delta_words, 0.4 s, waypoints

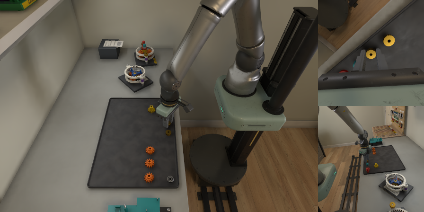R 42 641 543, 0 100 0, -57 0 -82, 23. Base. Camera 662, 0 71 71, 100 -1 0

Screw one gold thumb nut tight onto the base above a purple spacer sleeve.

R up 16 away 1 tipaway 0 close 10 B500500500
